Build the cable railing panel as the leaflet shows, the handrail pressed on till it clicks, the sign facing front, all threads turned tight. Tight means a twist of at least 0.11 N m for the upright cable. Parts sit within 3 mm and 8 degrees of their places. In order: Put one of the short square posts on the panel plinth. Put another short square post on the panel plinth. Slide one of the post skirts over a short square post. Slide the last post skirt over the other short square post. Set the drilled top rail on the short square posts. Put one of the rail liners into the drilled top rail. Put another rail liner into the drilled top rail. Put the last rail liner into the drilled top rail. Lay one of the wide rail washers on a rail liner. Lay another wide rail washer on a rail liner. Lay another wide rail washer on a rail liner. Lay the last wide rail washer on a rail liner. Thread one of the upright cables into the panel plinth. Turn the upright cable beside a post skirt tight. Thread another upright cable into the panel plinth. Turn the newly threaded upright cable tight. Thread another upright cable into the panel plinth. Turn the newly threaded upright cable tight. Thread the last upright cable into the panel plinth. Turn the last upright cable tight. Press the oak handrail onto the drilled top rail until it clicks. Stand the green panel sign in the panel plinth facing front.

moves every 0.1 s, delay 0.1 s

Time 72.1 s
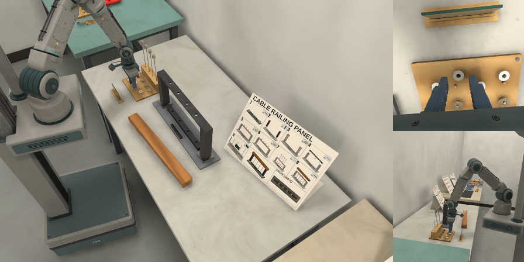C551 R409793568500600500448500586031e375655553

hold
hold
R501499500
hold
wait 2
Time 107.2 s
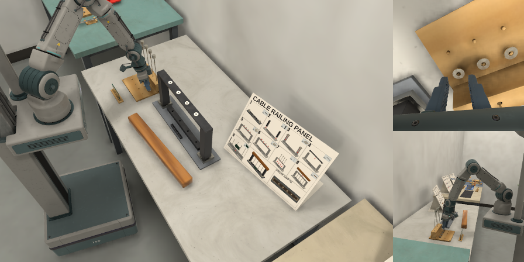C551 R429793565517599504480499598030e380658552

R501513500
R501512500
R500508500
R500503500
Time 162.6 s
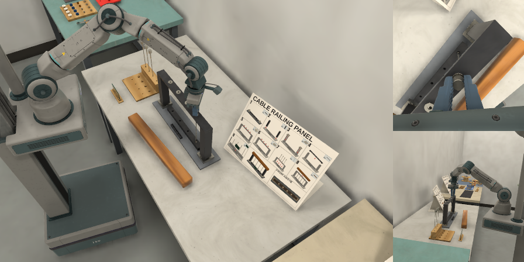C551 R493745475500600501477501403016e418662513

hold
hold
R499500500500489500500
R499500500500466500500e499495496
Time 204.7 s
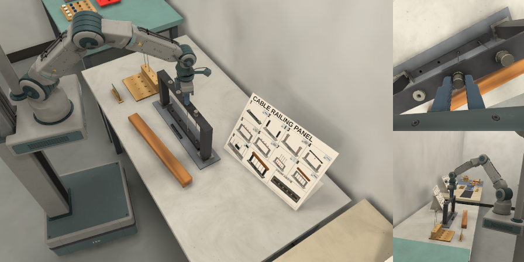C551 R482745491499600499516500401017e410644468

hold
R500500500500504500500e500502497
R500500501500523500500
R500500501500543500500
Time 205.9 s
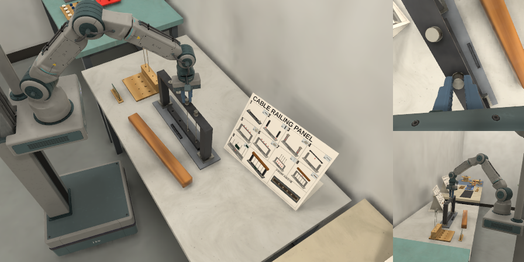C551 R483745492500600500400500491016e409642479

R500500500500557500500
R500500500500557500500
R500500500500556500500
R500500500500556500500
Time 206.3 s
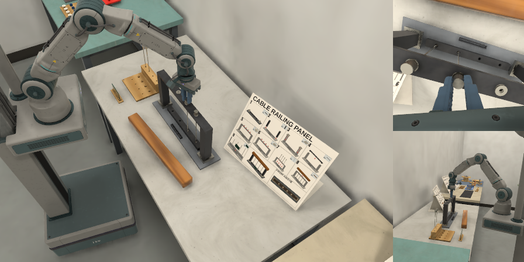C551 R483745492500600501426499567016e408641486

R500500500500557500500
R500500500500557500500
R500500500500557501500
R500500500500556501500
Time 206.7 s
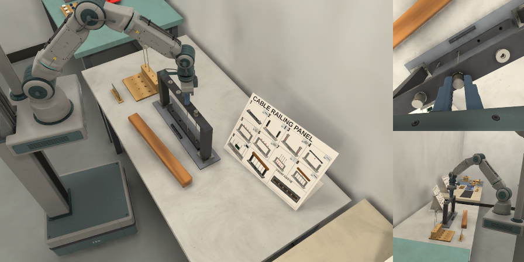C551 R483745491500600501499499600016e408642493

R500500500500556500500
R500500500499557500500
R500500500499557500500
R500500500500557500500
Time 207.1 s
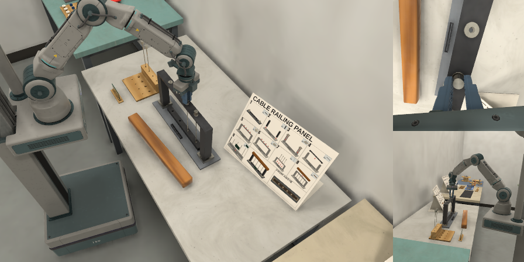C551 R483745491499600501572500569016e408643500

R500500500500556500500
R500500500500554500500
R500500500500542500500
R500500500499528500500
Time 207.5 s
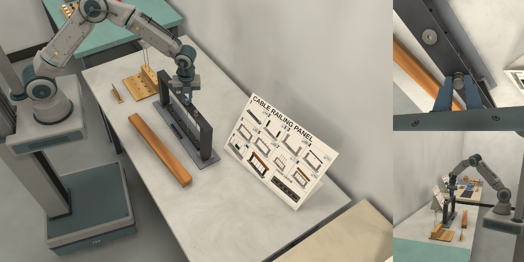C551 R483745491500600501600500498016e408645506

R500500500499520500500
R500500500500518500500
R500500500500518500500
R500500500500521500500
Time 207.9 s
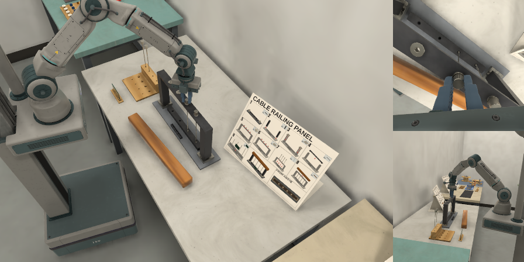C551 R483745491499600501595501468016e408647510

R500500500500534500500
R500500500500548500500
R500500501500555500500
R500501500500556500500e501512522
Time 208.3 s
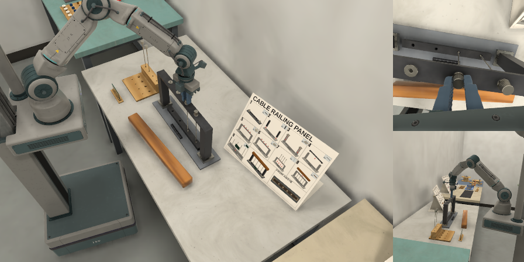C551 R483745491500600501564501423016e408649514

R500500500499557500500
R500500500499553500500
R500500500499534500500
hold
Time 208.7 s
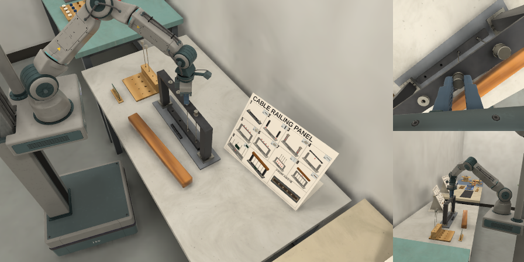C551 R483745492500600502493502400016e408653522

R500500500500502500500
hold
R500500500500500500512
hold
R500501500500496500500
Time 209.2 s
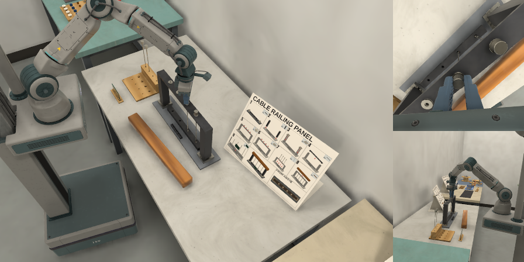C551 R483745492500600501488501401021e408654523

R500501499500476500500
R500500499500454500500
R500499499500442500500
R500500500500439500500e499490485
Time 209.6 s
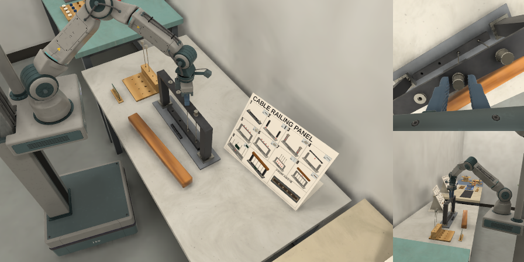C551 R483745491500600501521501402028e408652520

R500500500500439500500
R500500500500439500500
R500499499500440500500
R501499499500440500500
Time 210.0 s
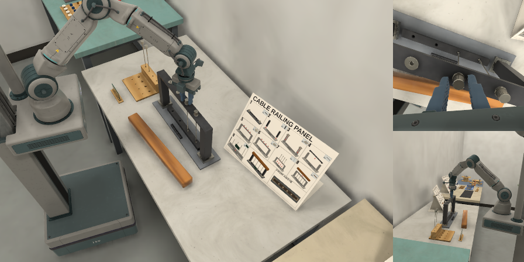C551 R483745491500600501589500454028e408648513

R501500500500440501500
R501500501500439501500
R500500501501439500500
R500500500501440500500
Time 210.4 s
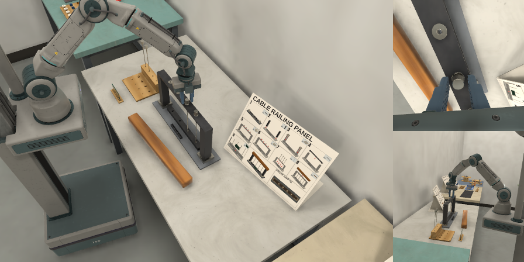C551 R483745491500600500592500538028e408645505

R500499500500440500500
R500500501500440500500
R500500501500440501500
R500500500500439500500
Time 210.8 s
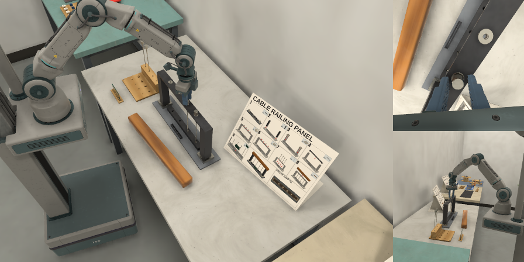C551 R483745492500600501530500595028e408642497

R500500500500439500500e500498486
R499500500500440500500
R499500501500440500500
R500500500500440500500
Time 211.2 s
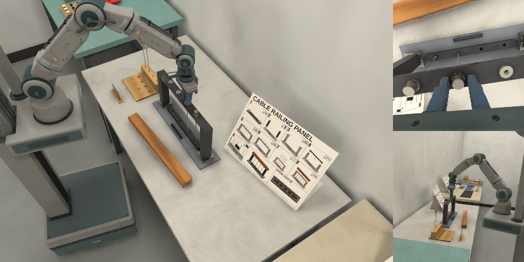C551 R483745492500600500446500584028e408642490

R500500500500439500500
R499500500500439500500
R499500500500440500500
R499500500500440500500
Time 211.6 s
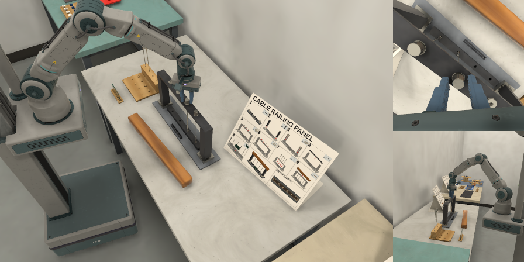C551 R483745492500600500401500512028e409641482

R500500500500440500500
R500500500500440500500
R500499499500440500500
R500499499500439500500
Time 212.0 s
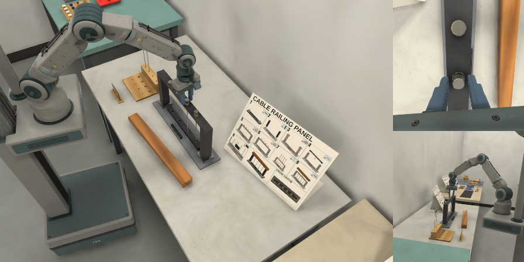C551 R482745492500600500427500432028e409642475

R500500499500439500500
R500501500500444500500
R500500500500464500500
R500500500500486500500
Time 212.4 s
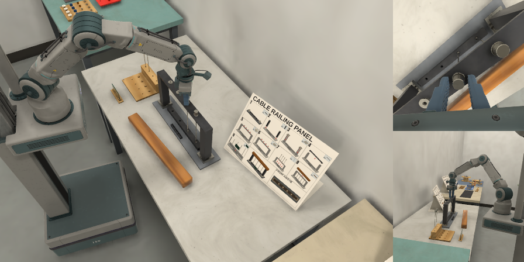C551 R482745491500600500504500400028e410645467

hold
hold
hold
hold
hold
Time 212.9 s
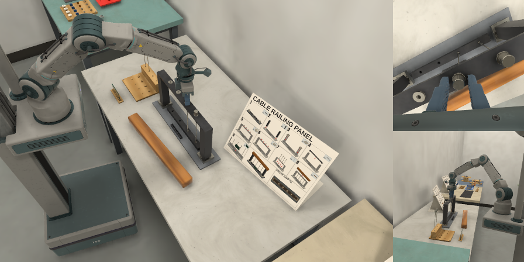C551 R482745491500600500516500401028e410645466

hold
hold
R499500500500500500479
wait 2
R500500500
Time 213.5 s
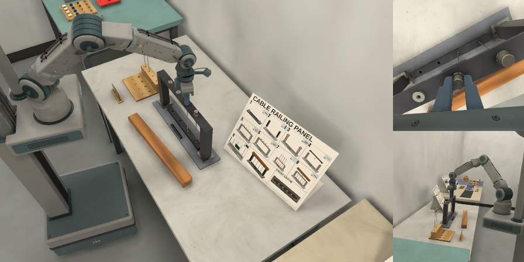C551 R482745491500600499516500401016e410645466

R500500500500512500500
R500500500500534500500
R500500501500550500500
R500500501500556500500
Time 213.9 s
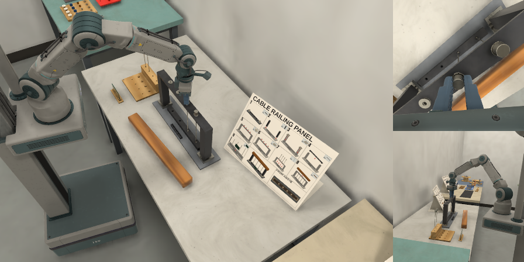C551 R482745491500600500485500401016e410644468

R500500501500557500500
R500500501500557500500
R500500500500556500500
R500500500500556500500
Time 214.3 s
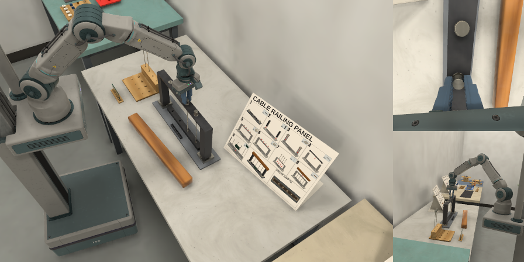C551 R482745492499600500417500444016e409642475

R500500500500549500500
R500500500500534500500
R500500500500523500500
R500500500500519500500
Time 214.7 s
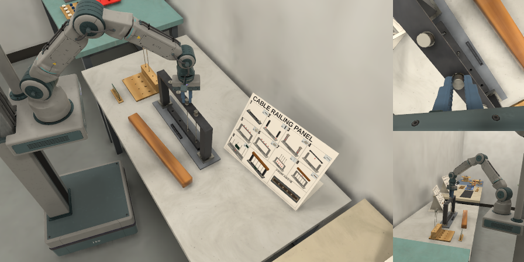C551 R483745492499600500400499501016e409642480

R500500500500519500500
R500500500500519500500
R500500500500527500500
R500500500500541500500
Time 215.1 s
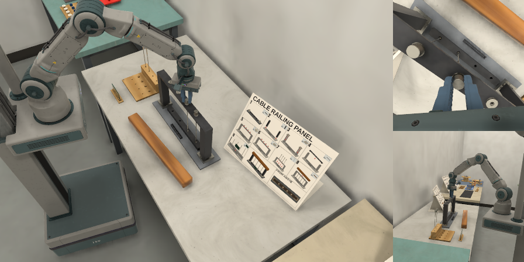C551 R483745492500600500405499530016e409642483

R500500500500552500500
R500500500500556500500
R500500500499556500500
R500500500499556500500
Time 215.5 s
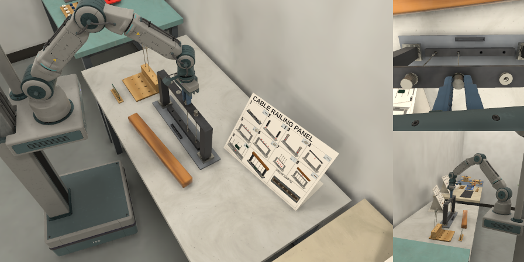C551 R483745492500600501450499587016e408642488

R500500500500557500500
R500500500500557500500
R500500500500557500500
R500500500500556500500
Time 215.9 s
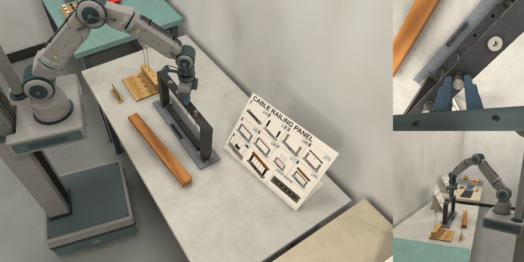C551 R483745491500600501529500596016e408642495

R499500500500556500500
R499500500500557500500
R499500500500557500500
R499500500499557500500
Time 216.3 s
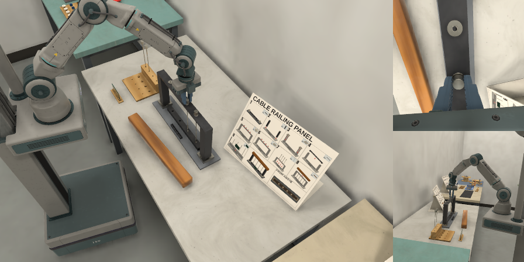C551 R483745491500600501590500544016e408644502

R500500500499548500500
R500500500500534500500
R500500500500523500500
R500500500500519500500
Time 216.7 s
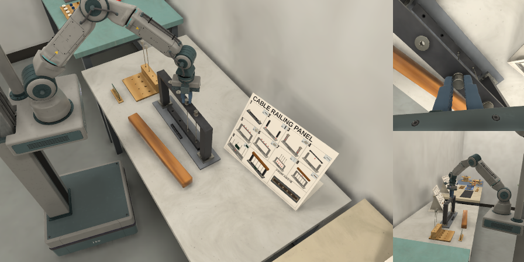C551 R483745491500600501599500484016e408646508

R500500500500518500500
R500500500500519500500
R500500500500527500500
R499500500500541500500
